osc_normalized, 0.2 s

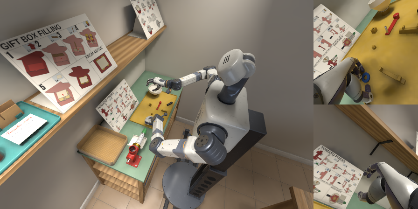R 534 -292 1137, 61 0 -79, 79 -5 61, 51, tips 15 14 124, 23 80 125, 6 80 125, -10 40 66, -21 39 60. L 475 -180 800, 0 0 -100, -87 50 0, 26, tips 16 -19 107, 16 -75 107, 6 -44 74, -10 -40 66, -22 -39 60. Base. Camera 198 572 1891, 21 -67 -72, -93 -36 6

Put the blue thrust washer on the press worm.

[0.000, 0.000, 0.000, 0.000, 0.000, 0.000, -0.05, 0.000, 0.000, 0.000, 0.000, 0.000, 0.000, 0.000, 0.000, 0.000, 0.000, 0.000, 0.000, 0.000, 0.000, 0.000, 0.002, -0.001, 0.002, -0.003, -0.003, 0.000, 0.61, 0.004, -0.035, 0.001, 0.000, 0.032, 0.003, 0.000, 0.000, 0.000, 0.000, 0.000, 0.000, 0.000, 0.000, 0.000, 0.000, 0.000, 0.000]
